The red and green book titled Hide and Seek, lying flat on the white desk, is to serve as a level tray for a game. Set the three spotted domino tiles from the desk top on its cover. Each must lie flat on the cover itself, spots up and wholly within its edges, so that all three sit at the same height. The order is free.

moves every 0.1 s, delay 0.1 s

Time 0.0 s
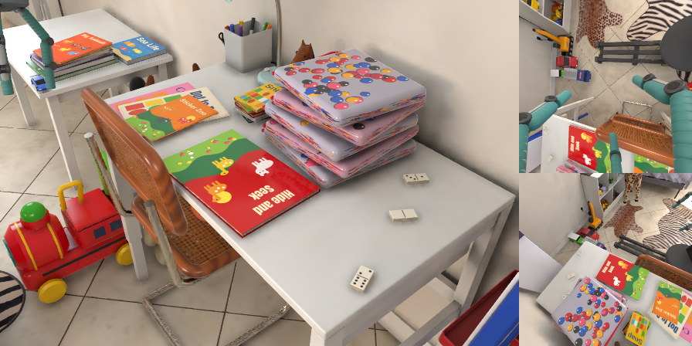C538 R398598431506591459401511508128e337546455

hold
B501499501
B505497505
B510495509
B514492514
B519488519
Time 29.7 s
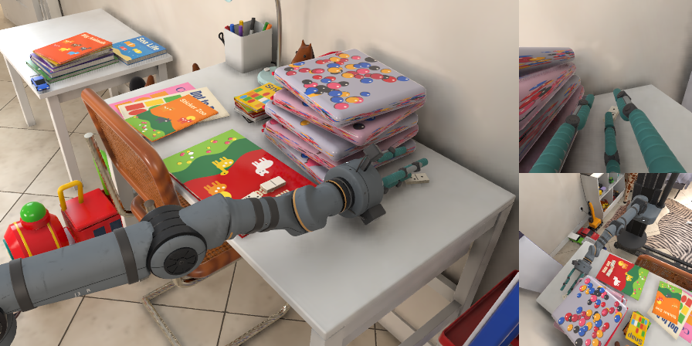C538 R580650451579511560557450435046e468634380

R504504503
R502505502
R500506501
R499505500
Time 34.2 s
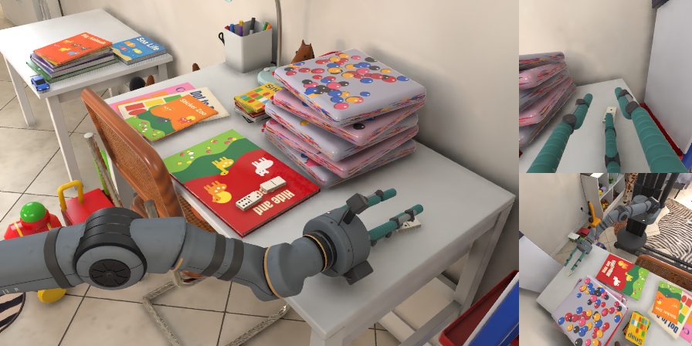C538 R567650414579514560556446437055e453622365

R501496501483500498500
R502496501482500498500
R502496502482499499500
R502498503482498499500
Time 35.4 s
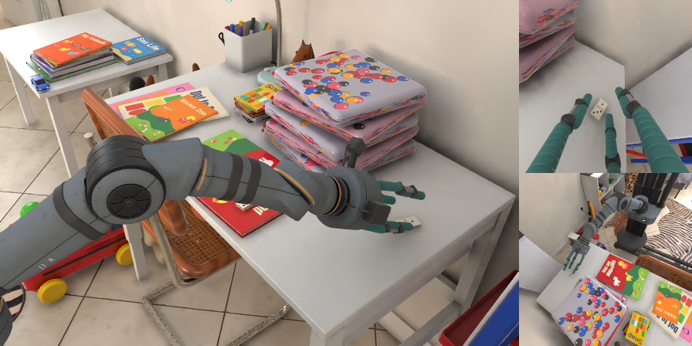C538 R570651417575551542557418500055e460595369

R498504502489495501500e506498498
R499505502488495502500
R500506500488495502500
R500507498489495501500
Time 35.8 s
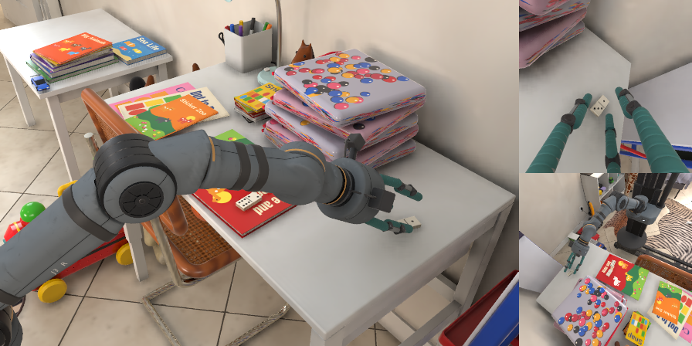C538 R569653417571560538557420519055e463594368

R501506498492497501500
R500503500495499501500
R499502501498499500500
hold
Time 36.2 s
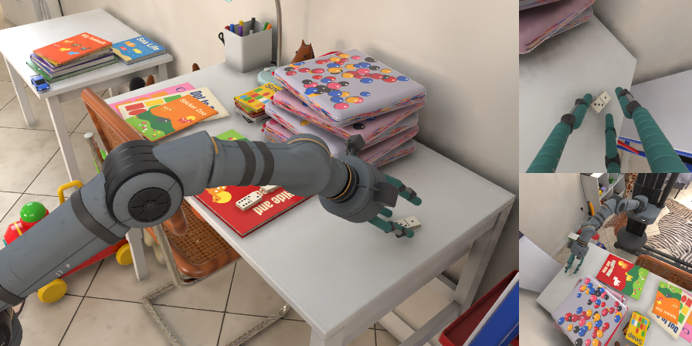C538 R570655417568565534558424529055e465597370

hold
hold
hold
R504501501500500500488
R507503503
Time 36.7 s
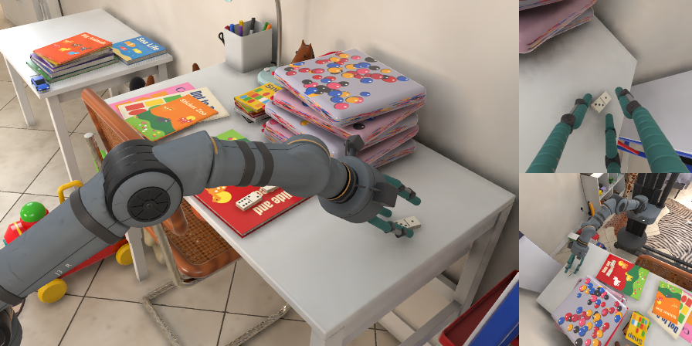C538 R569655417568564534557423529055e465597370

R508505503
R507506503
R506505502
R505505502500500500460
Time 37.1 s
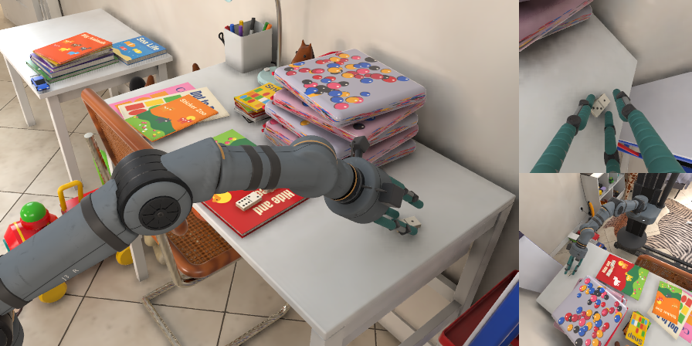C538 R572657418568565534558424529043e468602370

R503505501500500500460
R502505501500500500460
hold
hold
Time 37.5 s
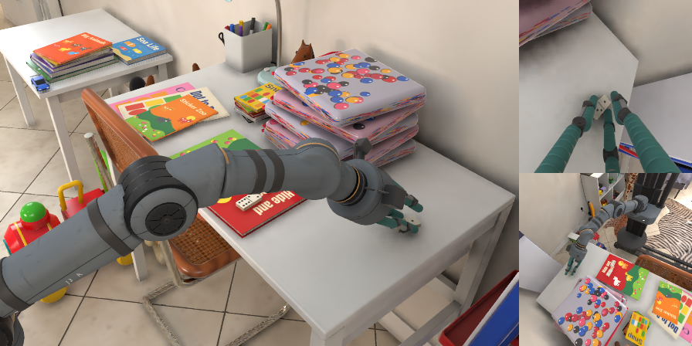C538 R574658419568564534557424529031e469604370

hold
hold
R500497499
R500490499
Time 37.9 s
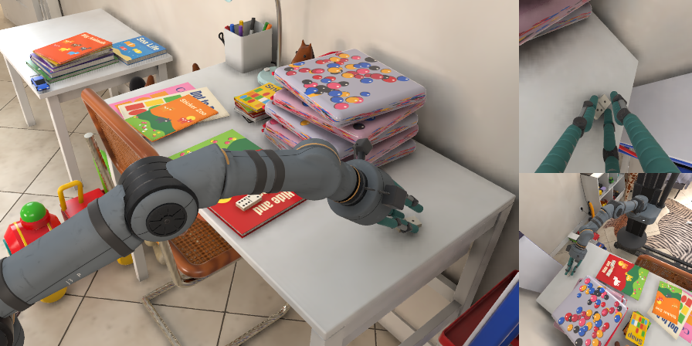C538 R574658419568564534557423529029e469604370

R500480500
R500475500
R500484500
hold
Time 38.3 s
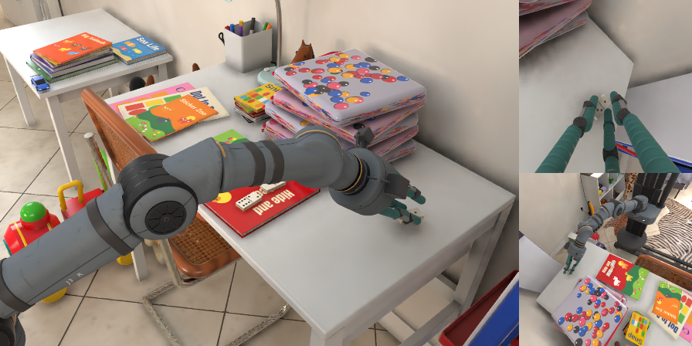C538 R574651418568565534558424529029e469603370

R501500500
hold
hold
hold
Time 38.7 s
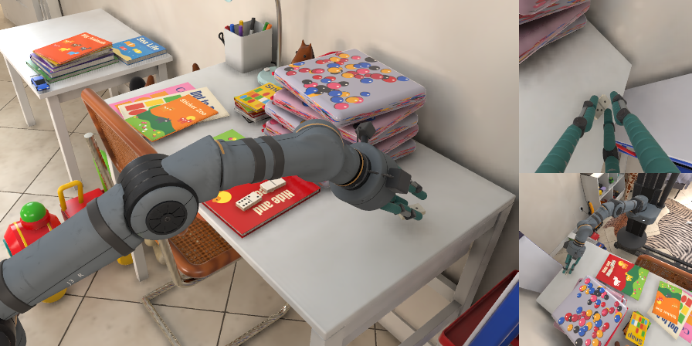C538 R574649418568565534558424529029e469603370

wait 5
R491493501500497500500
R481487503500493500500
R467485504500491500500
R457490505500491501500
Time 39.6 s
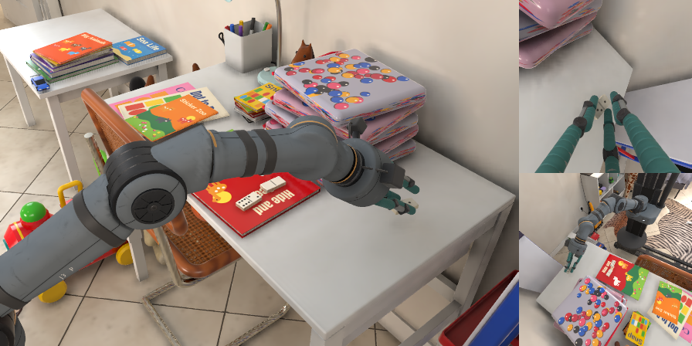C538 R568646419566564539555423533029e466597368

R451494505500492501500
R450497505500492501500
R450499505500491501500
R450500506499491501500
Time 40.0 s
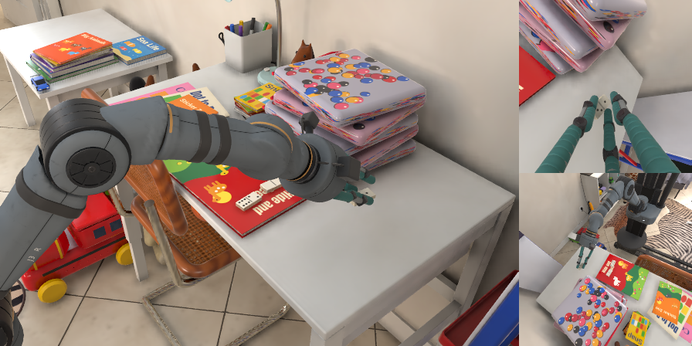C538 R548643421562563547550423539029e452580365

R450500509499491501500
R452501514500491502500
R454501519500490502500
R456500523500490501500e485491496
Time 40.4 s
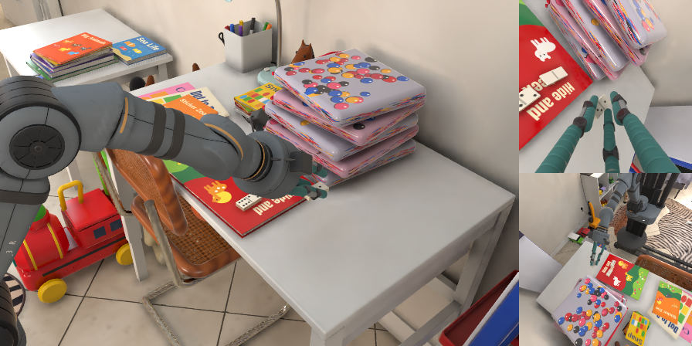C538 R527643426555564554545423545029e441570360

R460500530500491501500e487495502
R464500535500491501500
R470501541500491501500
R475501543500491500500
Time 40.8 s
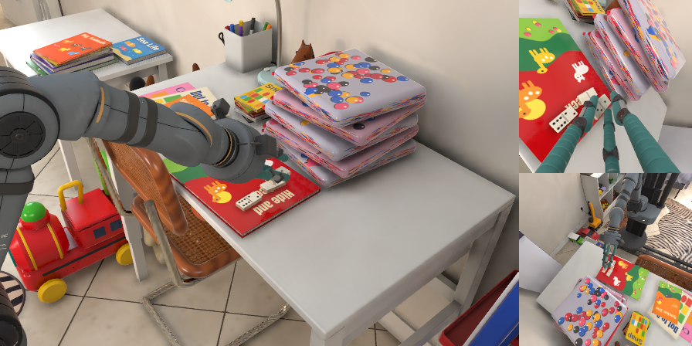C538 R510642439547564560539424551029e434568361

R479507542500491500500
R481512539501491500500
R486517530501491500500
R492519518501492500500
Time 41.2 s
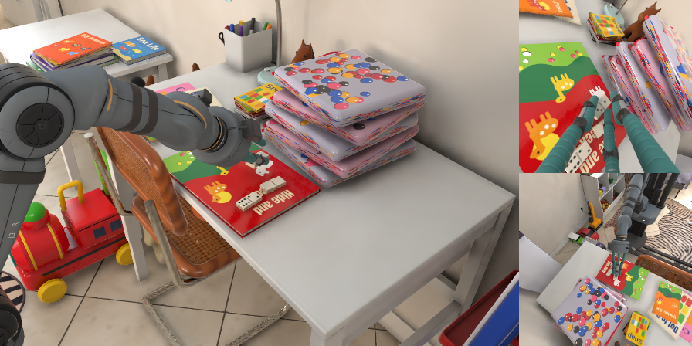C538 R501647457538565566533424556029e435571370

R497516509501495500500
R499513504501497500500
R499510502
R500508500
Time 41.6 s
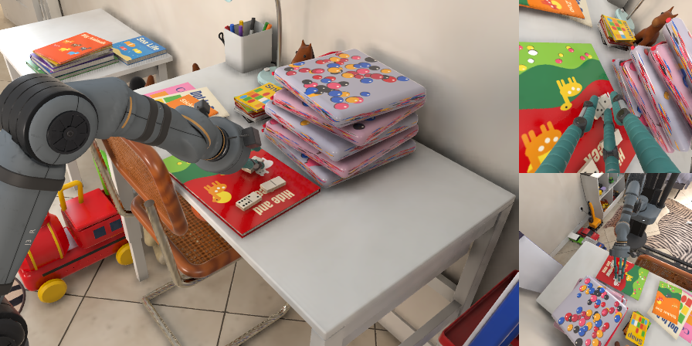C538 R499654461534564569529423558029e440575372

R500504499
hold
hold
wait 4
R500503500
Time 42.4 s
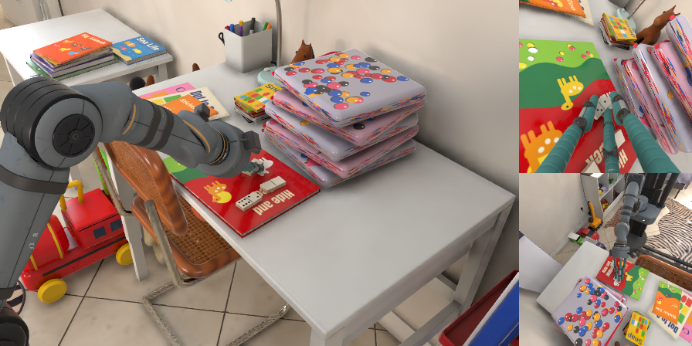C538 R499655461534564569528423557029e441576372

R500504500
hold
hold
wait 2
R501504500499500500514
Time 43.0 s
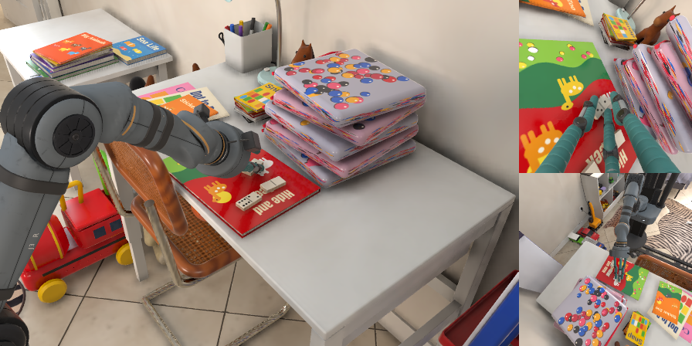C538 R499655461534564569528423557029e441576372

hold
hold
hold
hold
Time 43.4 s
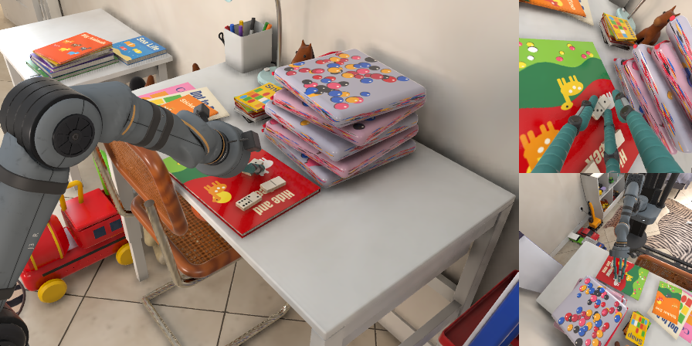C538 R500655461534564569528423558042e441576372

hold
R500501499
R499494499
R498484496
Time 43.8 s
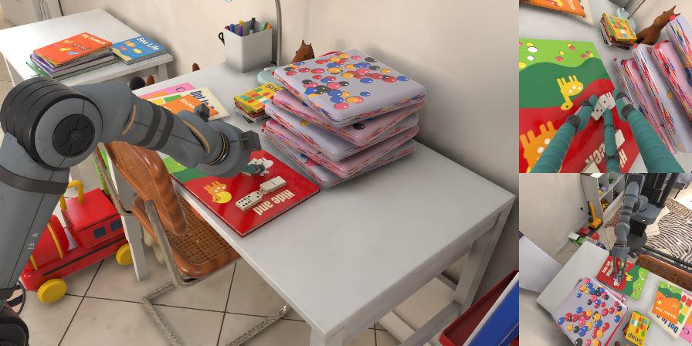C538 R500655461534564569528423558042e441576372

R496472492
R493466486500500501540
R490464480500500501540
R489464476500500500540
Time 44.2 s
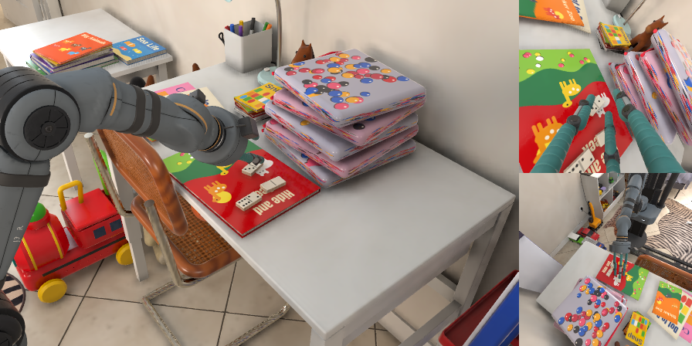C538 R498644457534564569528423558043e435571369

R489468476499500500540
R490475480499500500535
R493482485
R495489490
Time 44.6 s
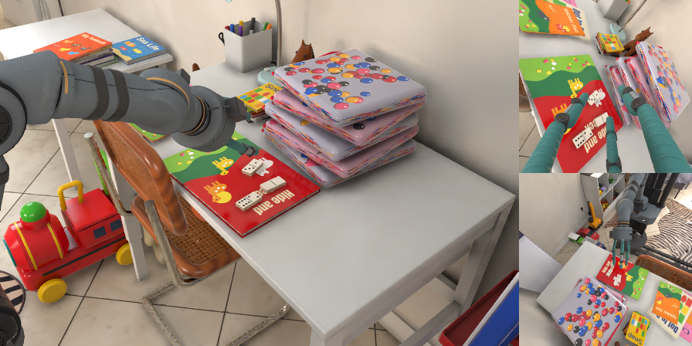C538 R493630447534564569528423558072e425565360

hold
hold
R500500500
hold
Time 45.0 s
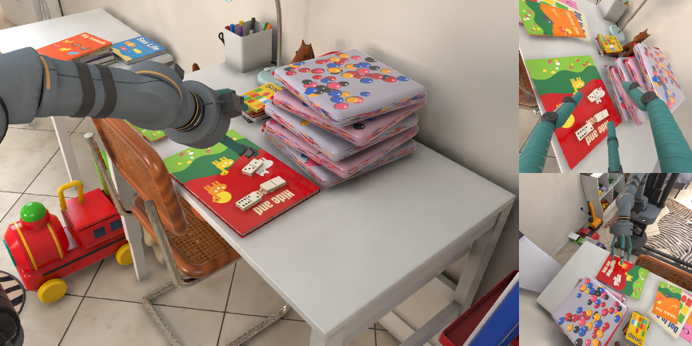C538 R492627445534564569528423558090e423564357

hold
hold
hold
hold
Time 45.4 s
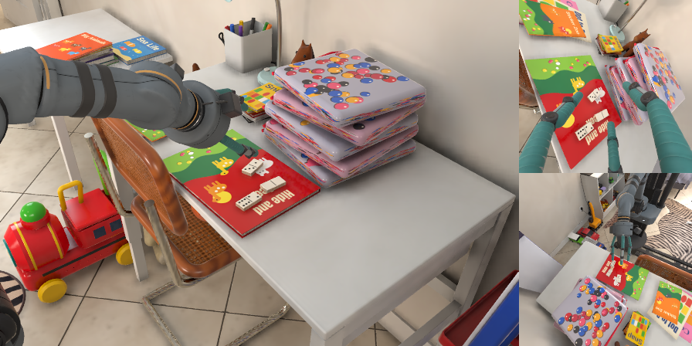C538 R492627445534564569528423558090e423564357

hold
hold
hold
hold
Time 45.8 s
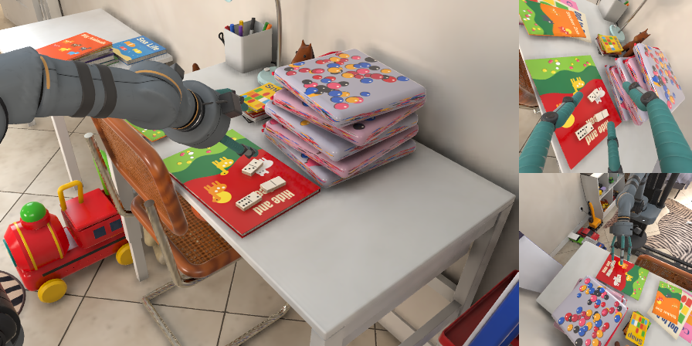C538 R492627445534564569528423558090e423564357

hold
hold
hold
hold
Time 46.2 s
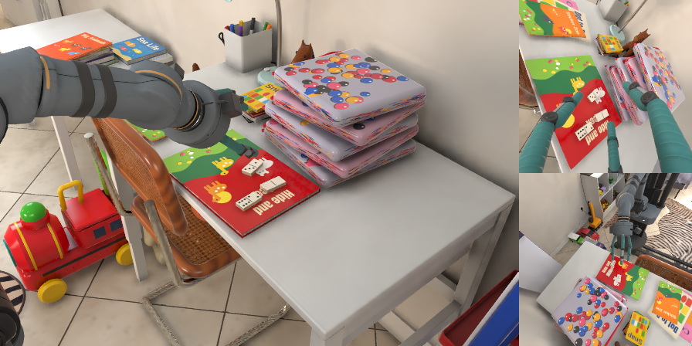C538 R492627445534564569528423558090e423564357

done
